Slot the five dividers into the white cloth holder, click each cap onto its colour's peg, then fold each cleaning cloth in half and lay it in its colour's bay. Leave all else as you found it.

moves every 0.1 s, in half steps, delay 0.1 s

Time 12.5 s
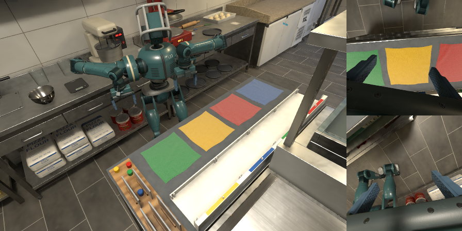C541 R412678482500600500407500463110e346622519 L506658492500600500593500537110e560616542

hold
B501499496
B505495486
B509489471
B514484457
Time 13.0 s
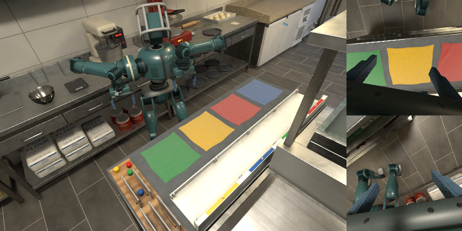C541 R407677482500600499406499467110e342622521 L501658488500600500594500534110e558616536

B517479445
B520476435
B522473428
B523471424
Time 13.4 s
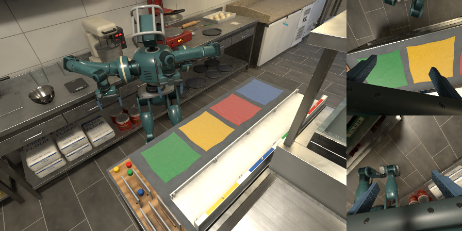C541 R382678482500600500401500484110e326623533 L477658471500600500599500516110e540616508

B523471423
B522472425
B520474431
B518477439
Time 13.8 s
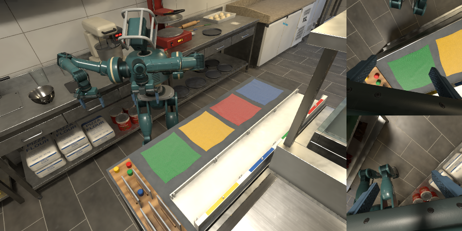C541 R354678488500600500400500506110e310623550 L443658457500600500600500494110e514616479

B515482450
B512487462
B508492476
B504496490
